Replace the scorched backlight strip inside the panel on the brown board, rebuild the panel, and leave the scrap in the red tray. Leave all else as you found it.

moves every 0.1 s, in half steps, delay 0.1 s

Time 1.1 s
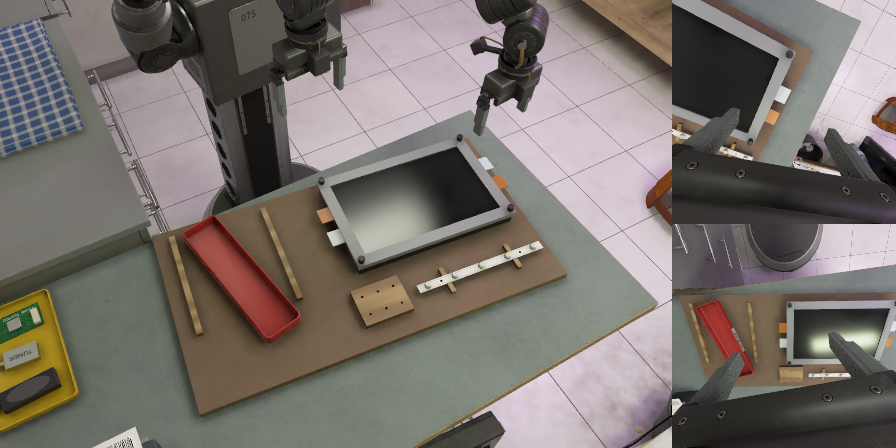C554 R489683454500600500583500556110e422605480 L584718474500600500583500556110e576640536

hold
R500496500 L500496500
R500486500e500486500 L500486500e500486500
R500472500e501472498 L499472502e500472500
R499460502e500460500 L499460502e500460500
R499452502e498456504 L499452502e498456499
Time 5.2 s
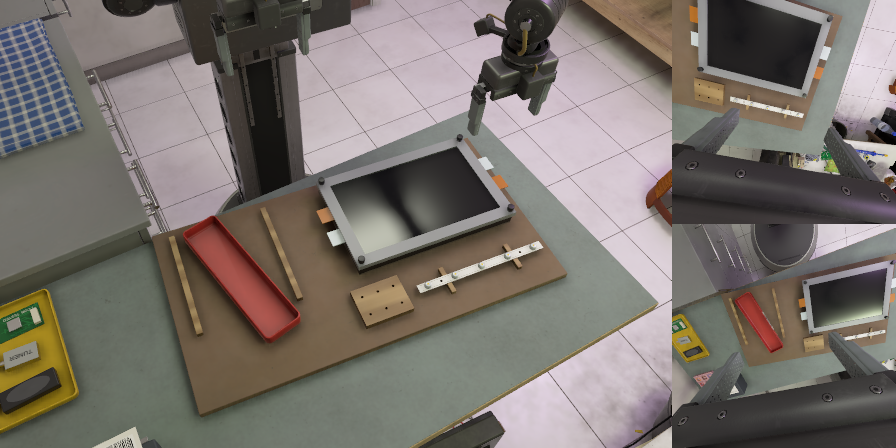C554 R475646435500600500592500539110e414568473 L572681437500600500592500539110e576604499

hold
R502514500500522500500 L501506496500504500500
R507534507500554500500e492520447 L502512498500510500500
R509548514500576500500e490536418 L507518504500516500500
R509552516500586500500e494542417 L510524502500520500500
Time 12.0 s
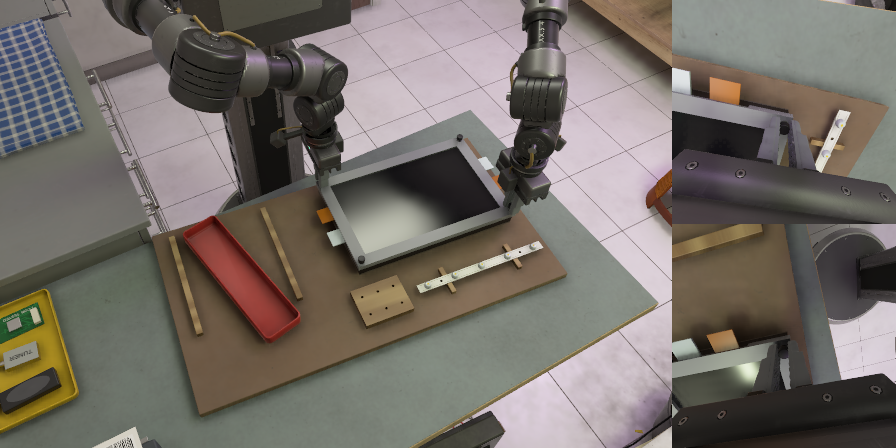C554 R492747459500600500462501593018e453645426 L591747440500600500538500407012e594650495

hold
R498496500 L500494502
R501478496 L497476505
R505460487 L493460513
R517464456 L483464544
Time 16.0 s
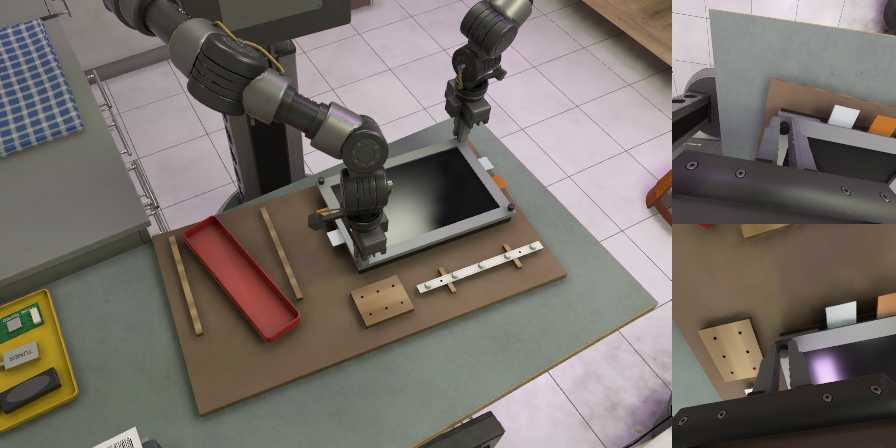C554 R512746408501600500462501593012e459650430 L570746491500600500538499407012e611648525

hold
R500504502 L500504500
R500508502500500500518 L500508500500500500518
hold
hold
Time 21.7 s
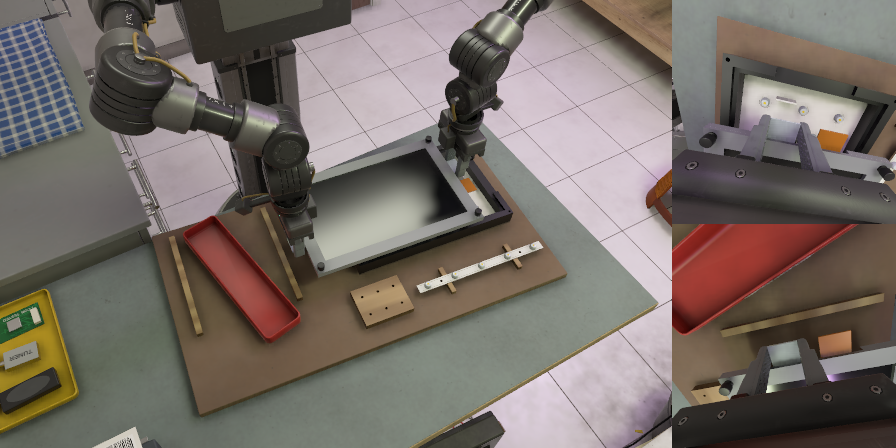C554 R477745415500600500463500593035e424643415 L562745465501600501538500407035e599647503

R404496461 L403496462e438504431
R403498462 L403498462e434504434
R403498462 L403498462e429504437
R404498461 L404496461e422504440
R404498461e413512505 L404496461e421504444
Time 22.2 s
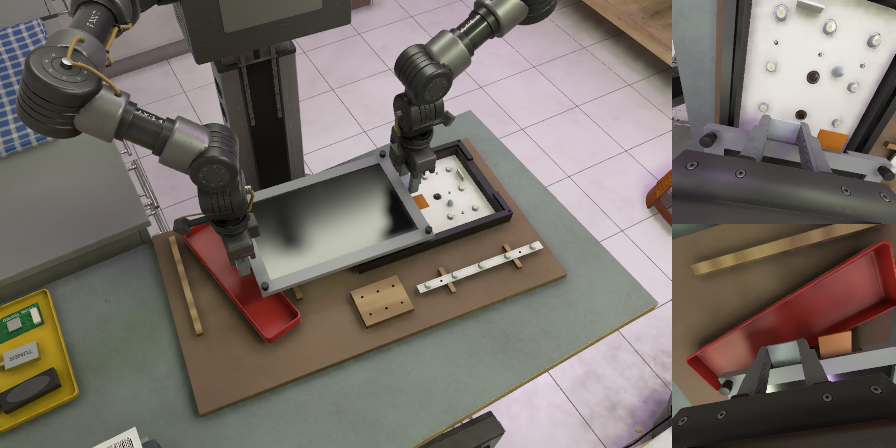C554 R449745403501600500462500593035e396641413 L533745454500600501538501408035e577648480

R404498461e417514508 L406496461e418506451
R405500463 L406498461e417506455
R406498461e424516515 L406496461e414504461
R405496463e427518518 L405496463e413506464
R411500466e441506519 L411498466e414506471
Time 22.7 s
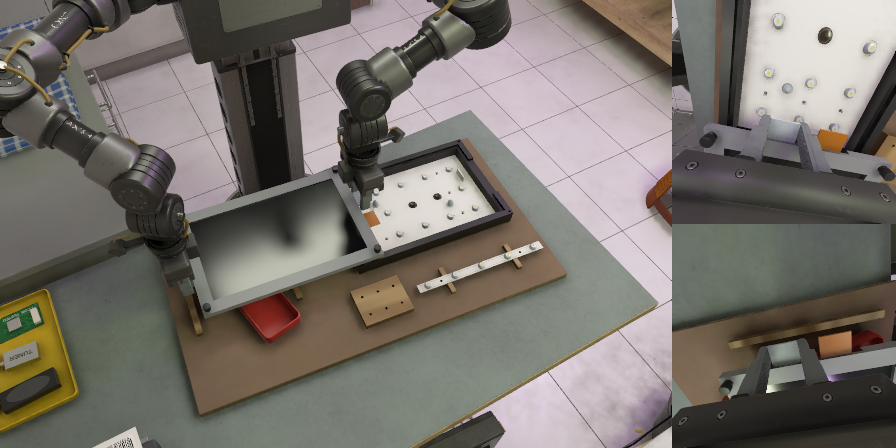C554 R423745393501600500462500592035e373646416 L508745443500600502538501407035e553650468

R423502468 L423500468
R445516477 L445514477
R468528486 L468530486
R487532495e498528498 L489532494
R498524500e498526498 L498524498
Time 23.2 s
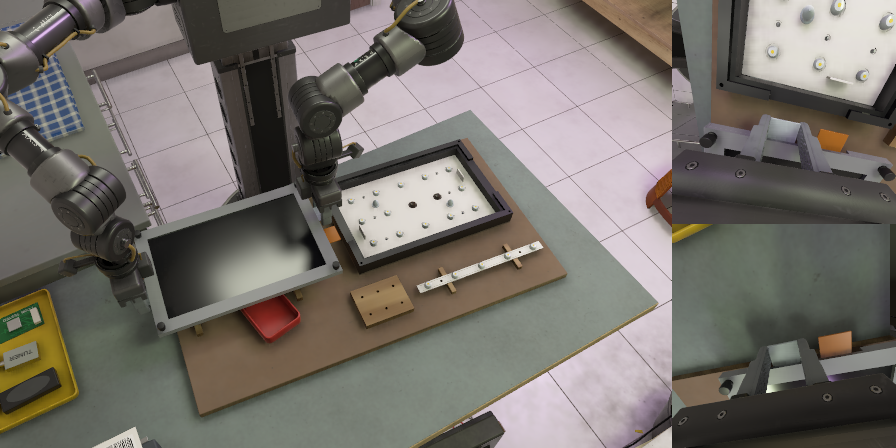C554 R408749386501600500462500592035e366648419 L492748437500600502538501408035e540654464

R500512502e502520498 L502512500
R500502502e502504498
hold
R502500500502502502500
hold
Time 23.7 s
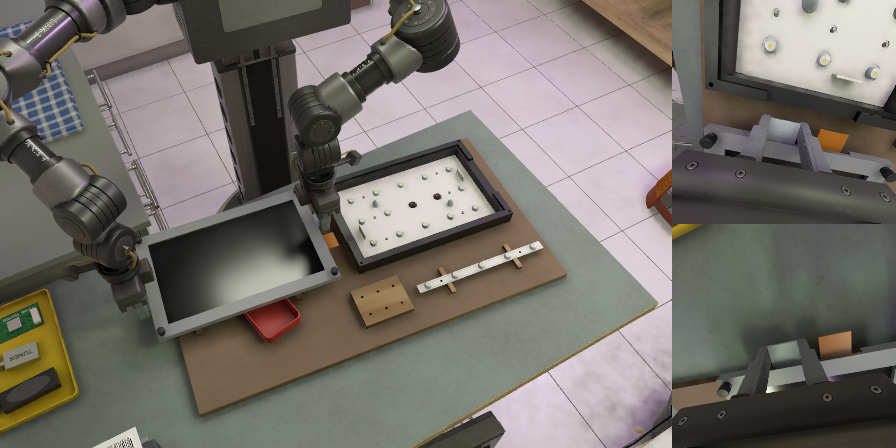C554 R407752386500600499462501593035e366652419 L492752436500600501538501407035e539656464

hold
R500500502502502500517 L500500500498502500517
hold
hold
hold
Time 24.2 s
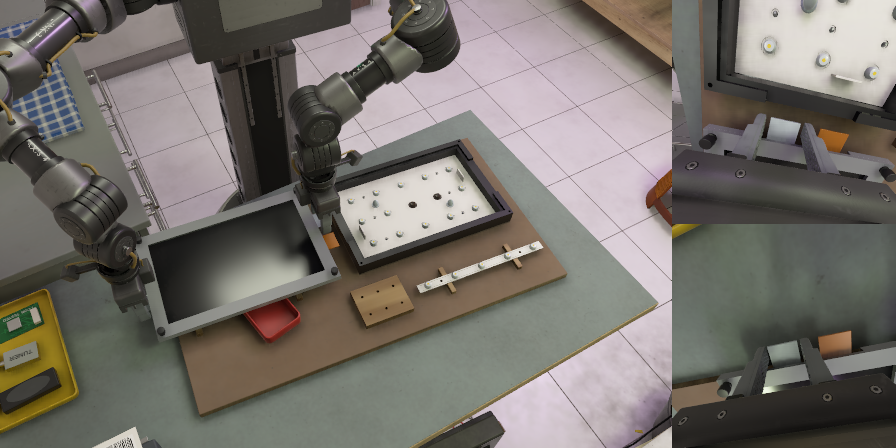C554 R408752386500600500463500593053e366652419 L492752436500600500537500407052e539656464

R500496500 L500498500
R500476500 L500486502
R504454503500498500500 L500474502
R526444515500490500500 L502462500
R549448528500482500500 L508456502
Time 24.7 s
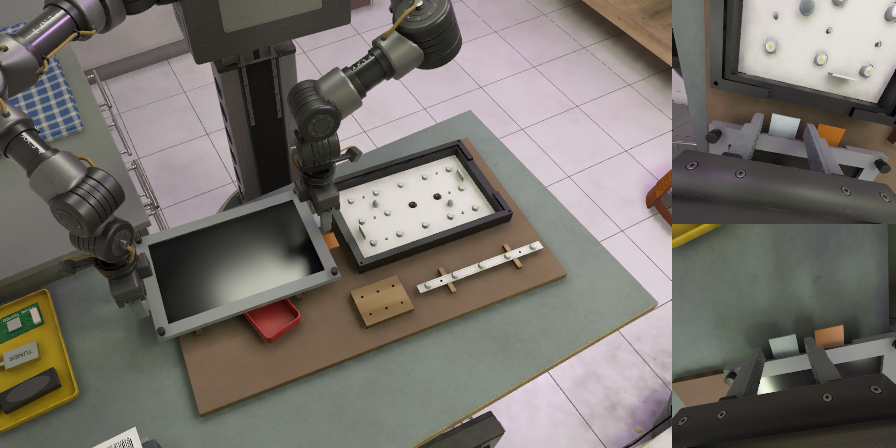C554 R408746387500600500462500592052e365649419 L492748437500600500537500407052e539654464

R574468539500474502500 L526458505
R588488548500466502500 L543468509
R594500551500464500500e565488480 L557482511
R594500551500464500500e569488481 L565494511
R591498553502464500500 L565498513
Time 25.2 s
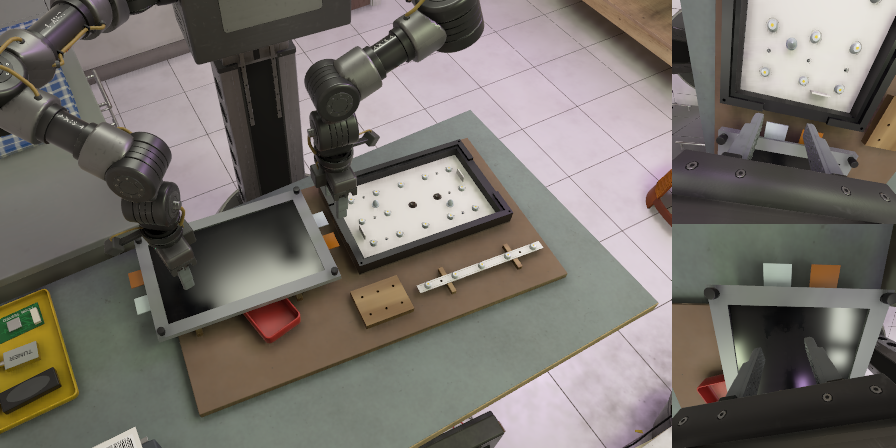C554 R429740398500600499438500578052e376644416 L502740438500600500537500407052e548648466

R593500553502462500500 L565500513e555490521
R592500551500464498500 L565500513
R592500551500464498500 L565500513
R592500551500464500500 L565500513
R593500553500462500473e596496501 L567500513500498500473
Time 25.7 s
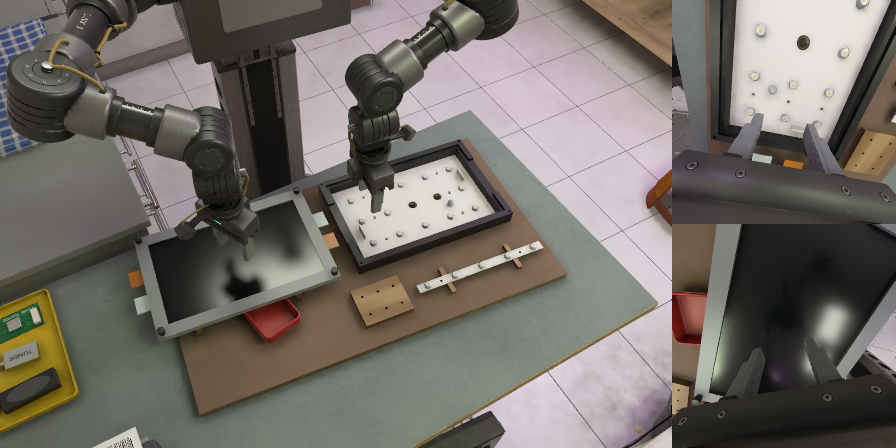C554 R454740412500600500415500553052e397644412 L519740442500600500537500407052e563646472

R593498553500462500500e597492507 L567500513
R592498551500464500500e597496513 L567500513
R592500551500464498500e598500519 L565500513
R592500551500464498500 L565498513
R592498551500464500500 L565500513
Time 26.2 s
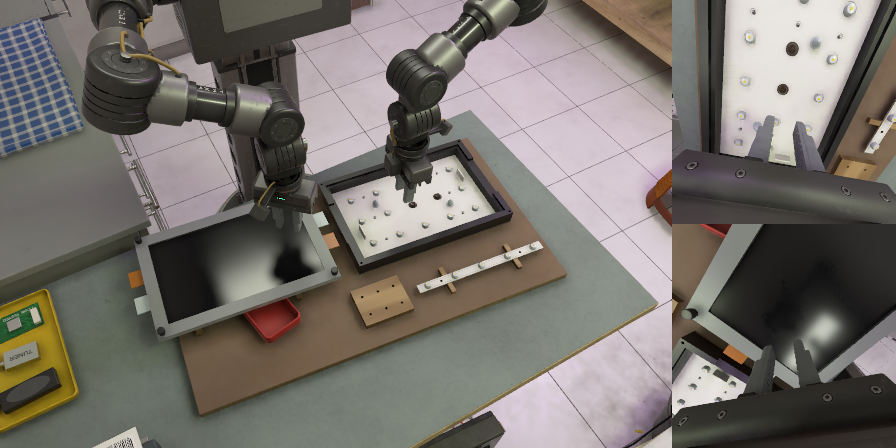C554 R479740426500600500402500521025e424643415 L537740445500600500538500407025e577645481

R591498553500464500500 L565500511
R593500553500464500500 L565500513e538492534
R592500551500464500500 L563500512e534488533
R590500550500464498500 L559502512e531496531
R588500550500464498500 L553508511
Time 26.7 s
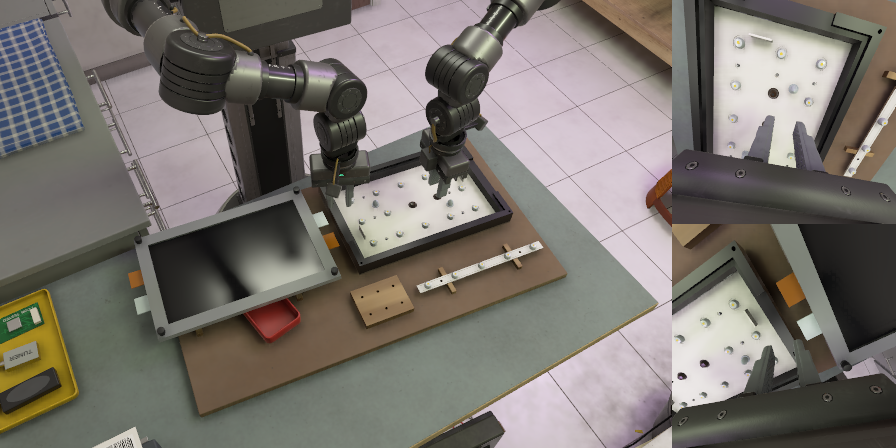C554 R507740441500600500401500483025e454643427 L556741449500600500538500407025e589644491

R582508547500466500500 L539518508
R570518538500470500500 L524528505
R542530523500482498500 L510528502
R516536509 L500524500
R500526500 L496512497
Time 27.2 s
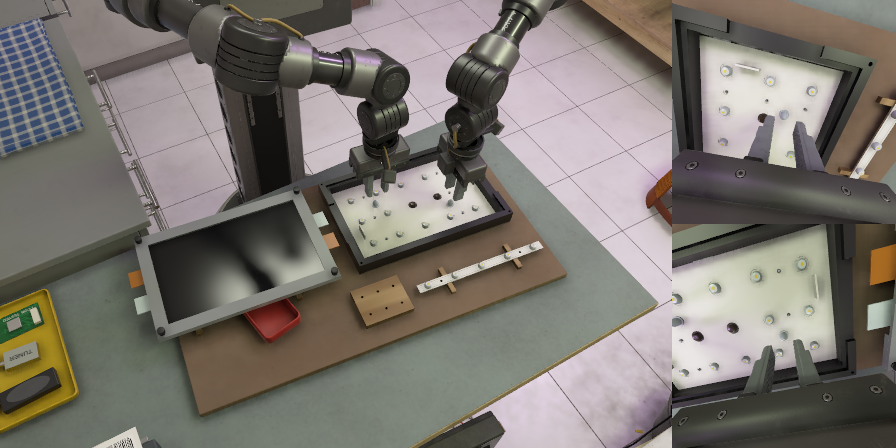C554 R522746450500600500407500463025e468648438 L562747450500600500538500407025e592648494

hold
hold
hold
hold
hold
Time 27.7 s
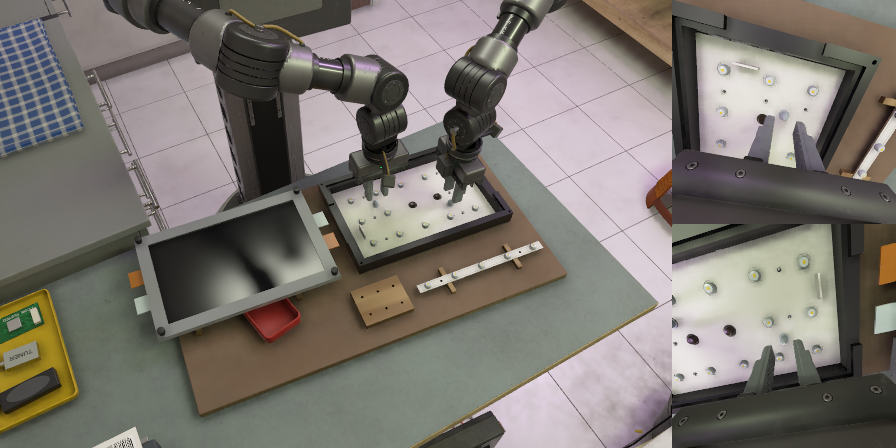C554 R521747450500600500407500463025e468649438 L562747450500600500538500407025e592648494

R498516498500498500500 L498516500
R500532500 L498532500
R502536500 L500536500
R500530500 L502530500
R498518500 L500518500
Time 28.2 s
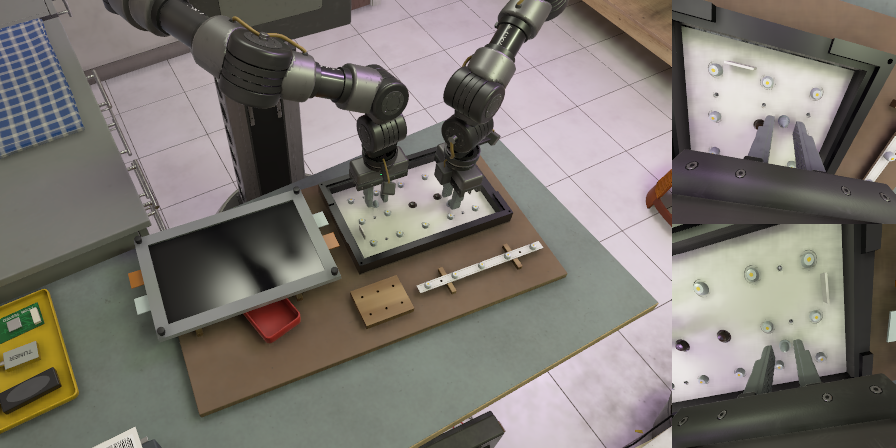C554 R522753449500600500407500462025e469653438 L562753450500600500538500407025e592652493

L498504500500500500500
hold
hold
R500500500498500500475 L500500500500500500475
hold
